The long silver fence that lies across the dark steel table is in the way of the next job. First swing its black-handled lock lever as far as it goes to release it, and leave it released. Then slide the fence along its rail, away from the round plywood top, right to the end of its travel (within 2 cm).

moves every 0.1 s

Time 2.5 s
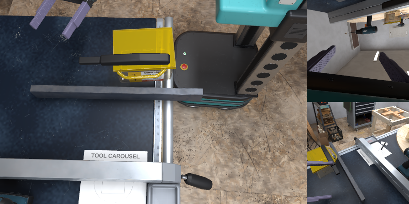C569 R422668372456507410586472456128e477663440

hold
R504501497502499500500
R511502492504497501500
R520503486508493502500
R529504480511490502500
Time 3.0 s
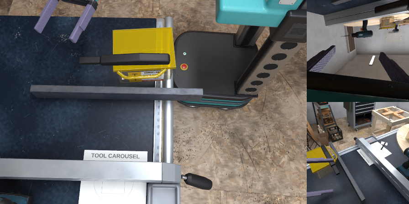C569 R428669368462514408589477460128e478661439

R534505477513489503500
R537506475514488504500
R537507475514488505500
R537507475514488505500
R537508475514488505500
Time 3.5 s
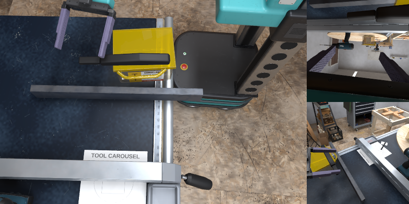C569 R447673355479534408597493476128e484652429

R537508476514487505500
R536509476514487506500
R536509476514488507500
R536509476513488507500
R536509476513487507500
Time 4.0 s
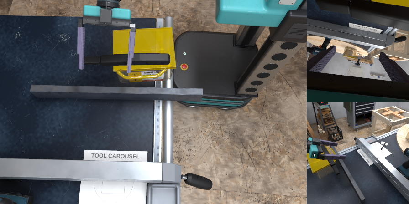C569 R466678342493555416600509498128e492644414

R535510477512487507500
R534510477512488508500
R534511477512488509500
R534511477512488509500
R533511477511488509500
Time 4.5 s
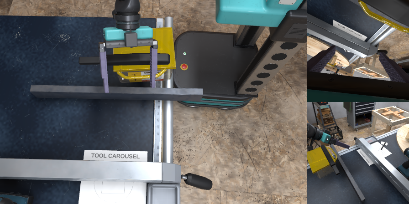C569 R485683330500571430595522523128e502639397

R533511476511488510500
R533512476511487510500
R532512477511487510500
R531513477510488510500
R531513476509488511496
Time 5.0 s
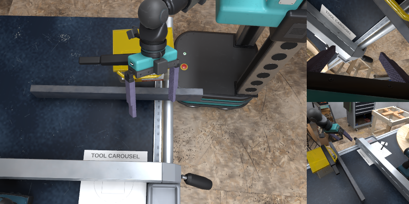C569 R501690318499583445582533548128e515637378

R531514476509488512500
R530514476509488512490
R529514476509488512500
R528515476508488512487
R528516475507488512500
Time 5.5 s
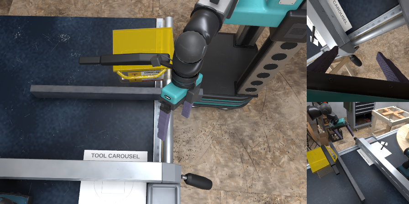C569 R517698305490590457560540569111e533639359

R527517475507488512493
R526517475507488513500
R525518474507488513494
R524520474506488513500
R522521473505488514494
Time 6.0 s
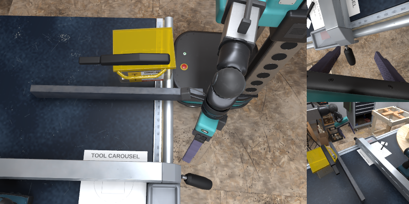C569 R530708292477591465533542585092e551646342

R520522473505488514500
R518524473505488514500
R515528472504488513500
R513533469503489513500
R507537470502491510500
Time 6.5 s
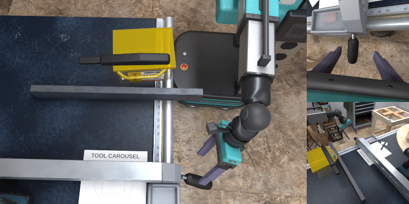C569 R539723277462586465505539592092e567661327

R500538474501494506500
R495534480500497503500
R492528486
R492521490
R492516493
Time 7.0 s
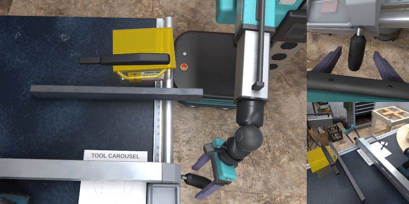C569 R536738268460584464499539592092e568676318

R495510495
hold
hold
hold
hold
R499500498500501500465
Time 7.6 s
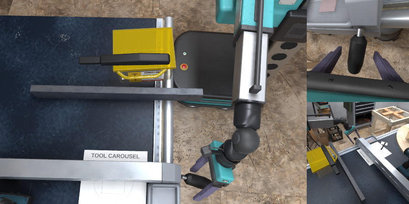C569 R535740267460584464499539592092e566678317

R498500496500501500460
R498500496501501500460
R499500499501500500460
R500499500500500500460
R500499500500500500460
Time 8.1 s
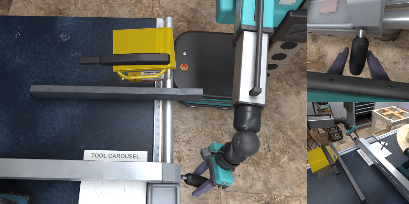C569 R534740266459584465500539592052e566678315

R500500500500500500460
R500500500500500500460
R500500499499500500490
R500499499499500500490
R502495500499503498490
R505489500500506496500
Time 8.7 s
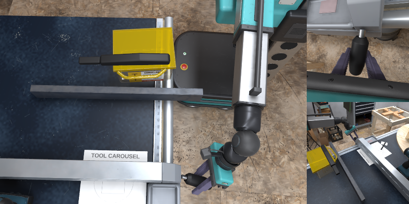C569 R535739266460585466502538592041e566677315

R506482501501511493500
R506477501502514492500
R502476501504514491500
R498476502506514491500
R494476502508513491500
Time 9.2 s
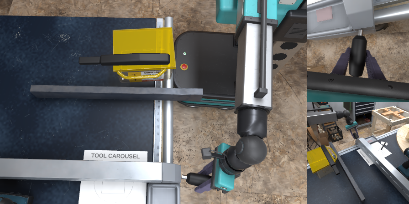C569 R537728267468593480526529592041e564665308

R491477502509511492500
R489482501508509493500
R489487500506507495500
R491492500503505498500
R491494500
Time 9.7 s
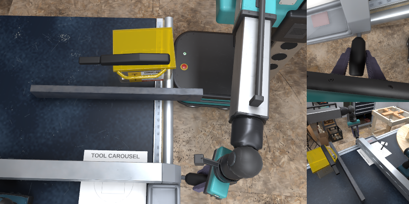C569 R536723268476597491534517592041e557656299

hold
hold
R494496501501505500513
R496497501501505500531
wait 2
R499499500
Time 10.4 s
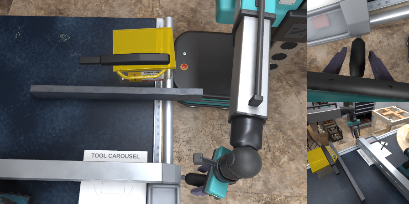C569 R535722268476597492536516592072e556655298

hold
hold
R499498501501500500523
R498488502501499501500
R493477503502498502500
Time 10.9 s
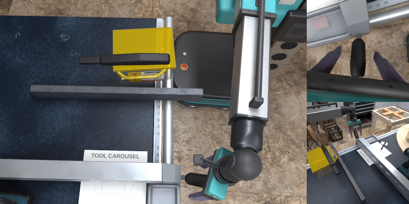C569 R535720268475597494537515592095e556654297

R478470506504494506500
R461471509507490509500
R449479509508488511500
R444489509509487511500
R442499508509487512500
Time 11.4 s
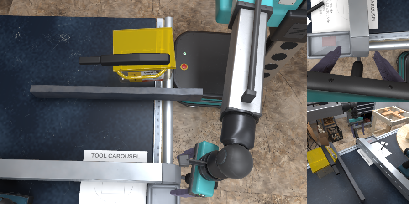C569 R515709272462592499519509598095e547646297

R443505507509488511500
R451510505507490509500
R461512503505493507500
R472512502502496504500
R481511501
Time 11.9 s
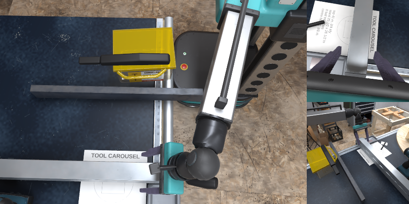C569 R492713274449586502503499600095e534654297

R490506500
hold
hold
hold
R500499500500500501475
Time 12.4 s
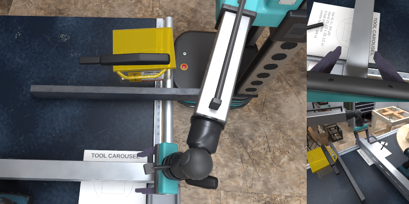C569 R489715274449586501503500600095e532656297

R499499500500500501460
R500500500500499500460
R500500500500500500460
R500500500500500500500
R500500500500500500460
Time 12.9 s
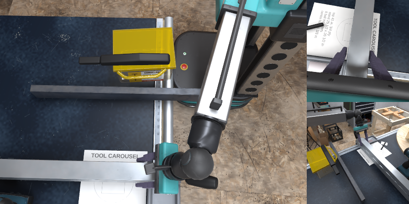C569 R489715274448586501502500600055e533656297

R499500500500500500460
R499500500500500500460
R499500500500500500490
R499500501500500500490
R500500507500500500490
R500500516
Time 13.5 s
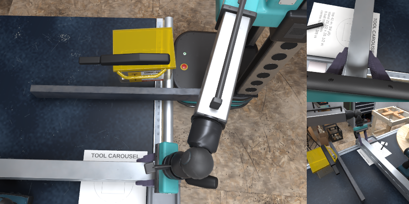C569 R489715275448586501502500600055e533656298

R500500531
R501500543
R501500550
R501499552
R501499552
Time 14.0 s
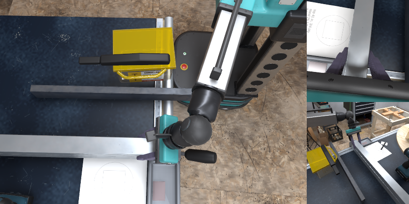C569 R490715296448586501502500600055e534656317

R501499552
R501499550
R500499546
R500499538
R500499531
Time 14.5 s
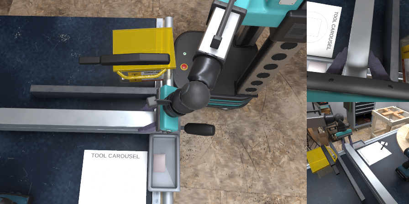C569 R490715317448586501502500600055e536656338

R500499523
R499499518
R499499515
R499499514
R499499513
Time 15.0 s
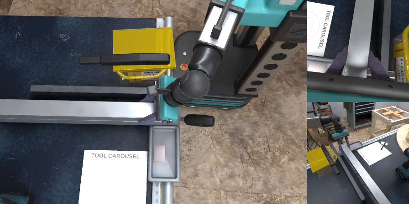C569 R490715324448586501502500600055e536656346

R499499512
hold
hold
R499499505500500500510
R499499503500500500522
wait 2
